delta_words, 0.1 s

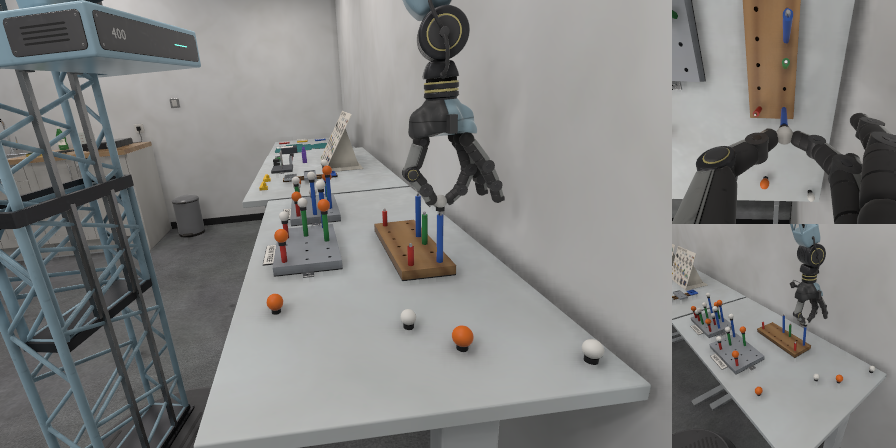R 186 199 720, 0 100 0, 100 0 7, 14, tips 0 -19 174, 30 95 176, 0 18 177, -30 98 175. Camera 364, -3 32 95, 100 8 0

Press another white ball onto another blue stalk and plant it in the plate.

R down 6 close 14t500534481i500500500m500448464r500498500
